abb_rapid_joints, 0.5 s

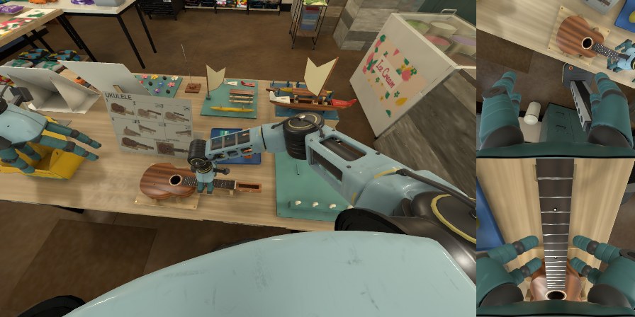R joints 68 7 -103 78 -109 71 96, 419 30 863, 0 0 -100, -94 34 0, 43, tips 19 -30 114, 19 30 114, -19 29 114, -19 -29 113. L joints 106 73 -90 110 -80 103 -52, 423 331 1182, 0 0 -100, 0 -100 0, 112, tips 19 66 131, 19 -66 131, -19 -66 131, -19 66 131. Torso joints 812. Base. Head -15 58. Camera 121 -15 1497, 51 -14 -85, -26 -97 0
T_ROB_R: MoveAbsJ [68.4,6.9,-103.1,77.6,-108.6,70.7,96.4], vmax, fine, tool0;
T_ROB_R: g_MoveTo 43.1;
T_ROB_R: Set_thumb [18.6,-29.7,114.2];
T_ROB_R: Set_index [18.6,29.6,113.7];
T_ROB_R: Set_middle [-18.6,29.0,113.6];
T_ROB_R: Set_ring [-18.6,-28.7,113.5];
T_ROB_L: MoveAbsJ [106.3,73.3,-89.7,110.5,-79.9,103.3,-51.6], vmax, fine, tool0;
T_ROB_L: g_MoveTo 111.7;
T_ROB_L: Set_thumb [18.6,66.1,131.0];
T_ROB_L: Set_index [18.6,-66.1,131.0];
T_ROB_L: Set_middle [-18.6,-66.1,131.0];
T_ROB_L: Set_ring [-18.6,66.1,131.0];
Set_torso [811.7];
Set_base [0.0,0.0,0.0];
Set_head [-14.9,57.9];

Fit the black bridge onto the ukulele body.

T_ROB_R: MoveAbsJ [69.9,7.7,-102.2,79.7,-107.7,72.4,97.0], vmax, fine, tool0;
T_ROB_R: g_MoveTo 47.1;
T_ROB_R: Set_thumb [18.6,-31.6,115.9];
T_ROB_R: Set_index [18.6,31.7,115.1];
T_ROB_R: Set_middle [-18.6,31.5,115.9];
T_ROB_R: Set_ring [-18.6,-31.5,115.7];
Set_base [0.1,0.1,0.0];
Set_head [-14.8,57.8];
